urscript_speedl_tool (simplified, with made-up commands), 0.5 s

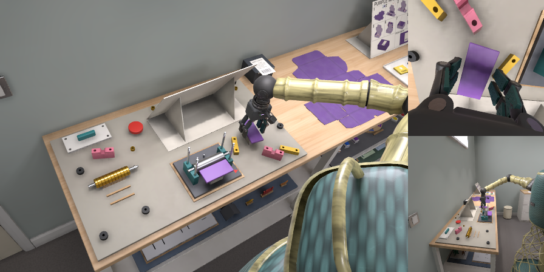R 295 1016 867, 0 100 0, -93 0 -37, 70. Base. Camera 1097, 8 78 62, 100 -10 0

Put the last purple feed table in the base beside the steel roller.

speedl(in_tool([-0.002, 0.000, 0.001, 0.00, 0.00, 0.00]), a=5)
rq_move(156)
set_base([0.000, 0.000, 0.000])
